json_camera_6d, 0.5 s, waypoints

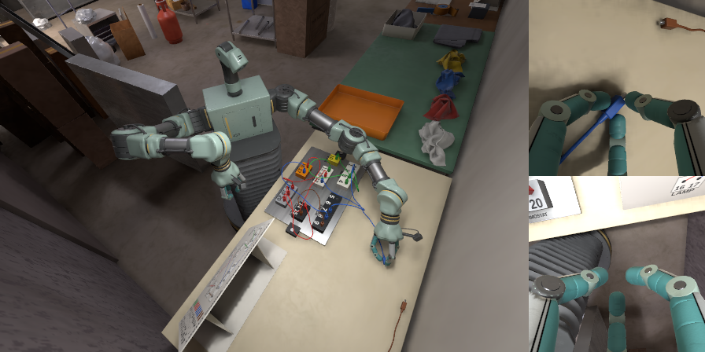R -119 54 873, 10 59 80, -96 28 -8, 23, tips 0 -19 146, 17 9 147, -17 10 147. L 448 307 876, 2 97 23, -13 23 -97, 19, tips 0 18 146, 15 -8 146, -15 -8 146. Base. Camera 947, -10 -59 -80
{"right": {"position": [-0.119, 0.054, 0.873], "rotation": [0.270, 0.760, -0.592, -0.957, 0.278, -0.080], "gripper": 0.023, "thumb": [0.000, -0.019, 0.146], "index": [0.017, 0.009, 0.147], "middle": [-0.017, 0.010, 0.147]}, "left": {"position": [0.448, 0.307, 0.876], "rotation": [0.992, 0.007, -0.129, -0.128, 0.229, -0.965], "gripper": 0.019, "thumb": [0.000, 0.018, 0.146], "index": [0.015, -0.008, 0.146], "middle": [-0.015, -0.008, 0.146]}, "base": [0.000, 0.000, 0.000]}

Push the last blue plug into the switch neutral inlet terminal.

{"right": {"position": [-0.119, 0.053, 0.873], "rotation": [0.270, 0.759, -0.592, -0.957, 0.278, -0.080], "gripper": 0.023, "thumb": [0.000, -0.019, 0.146], "index": [0.017, 0.009, 0.147], "middle": [-0.017, 0.010, 0.147]}, "left": {"position": [0.449, 0.310, 0.880], "rotation": [0.991, 0.005, -0.131, -0.128, 0.230, -0.965], "gripper": 0.016, "thumb": [0.000, 0.017, 0.146], "index": [0.008, -0.005, 0.142], "middle": [-0.008, -0.005, 0.143]}, "base": [0.000, 0.000, 0.000]}
